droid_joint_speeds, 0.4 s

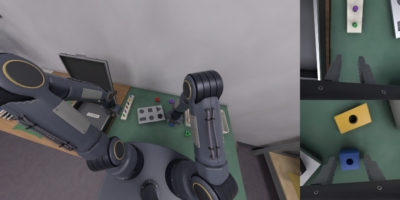R joints -39 60 -28 113 18 19 26, 390 -74 825, 0 0 -100, -36 -93 0, 52. L joints 22 11 -1 131 -33 35 4, 298 325 947, 0 0 -100, -1 -100 0, 30. Torso joints 572. Base. Head 14 54. Camera 43 19 1576, 56 14 -81, 24 -97 0

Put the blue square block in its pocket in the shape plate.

[0.00, 0.00, 0.00, 0.00, 0.00, 0.00, 0.00, 0.89, 0.00, 0.00, 0.00, 0.00, 0.00, 0.00, 0.00, 0.72, 0.000, 0.000, 0.000, 0.000, 0.00, 0.00]
